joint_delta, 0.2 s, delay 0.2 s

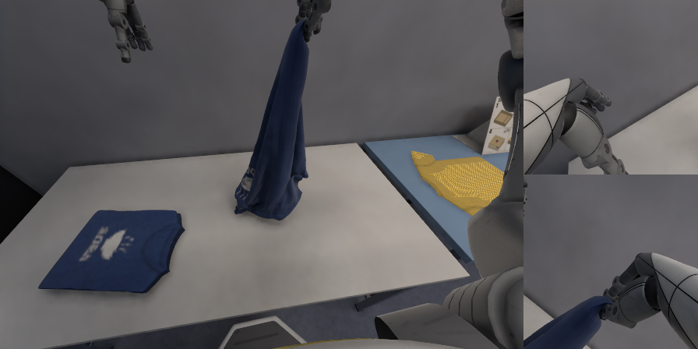R joints 91 67 -29 110 -110 97 -130, 565 -177 596, 39 5 -92, 91 11 39, 0, tips 17 39 135, 25 54 136, 9 57 138, -11 52 132. L joints 97 58 -53 100 78 -98 61, 677 181 553, 0 0 -100, -100 0 0, 104, tips 9 10 133, 25 -112 135, 6 -113 135, -11 -113 131. Torso joints 746. Base. Head -10 45. Camera 136 -14 646, 69 -12 -71, -17 -98 0

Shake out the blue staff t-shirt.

R566462509430474493449499t506543478i494477488m496483491r500500500 L499500500501500500500500
